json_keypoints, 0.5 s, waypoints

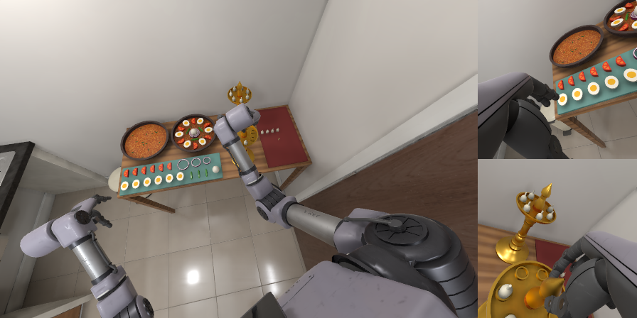R 560 -312 1144, 2 -1 -100, 56 -83 2, 11, tips 13 28 124, 22 63 125, 5 45 63, -12 43 55, -28 39 51. L 583 361 1063, -7 -3 -100, -99 11 7, 96, tips 15 12 123, 26 -105 124, 5 -106 125, -16 -106 122, -40 -102 103. Base. Camera 210 -34 1744, 35 -24 -90, -57 -82 0
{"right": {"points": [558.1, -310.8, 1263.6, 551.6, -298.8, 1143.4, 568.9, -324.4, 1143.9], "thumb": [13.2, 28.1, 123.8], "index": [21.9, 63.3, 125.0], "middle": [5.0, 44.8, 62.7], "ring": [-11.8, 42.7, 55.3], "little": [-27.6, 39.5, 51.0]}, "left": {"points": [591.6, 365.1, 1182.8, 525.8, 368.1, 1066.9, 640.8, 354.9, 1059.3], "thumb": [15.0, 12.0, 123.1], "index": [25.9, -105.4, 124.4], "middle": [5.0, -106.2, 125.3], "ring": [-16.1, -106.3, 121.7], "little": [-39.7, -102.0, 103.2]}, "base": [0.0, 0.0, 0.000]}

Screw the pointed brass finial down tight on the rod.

{"right": {"points": [559.2, -307.4, 1263.6, 560.4, -300.5, 1143.4, 558.4, -320.3, 1143.9], "thumb": [19.4, 54.8, 113.9], "index": [20.1, 38.0, 114.1], "middle": [5.0, 44.8, 62.6], "ring": [-11.6, 42.0, 55.8], "little": [-27.4, 39.6, 50.9]}, "left": {"points": [591.6, 364.7, 1182.6, 525.8, 367.6, 1066.8, 640.8, 354.3, 1059.2], "thumb": [15.0, 11.9, 123.1]}, "base": [0.2, -0.1, 0.000]}
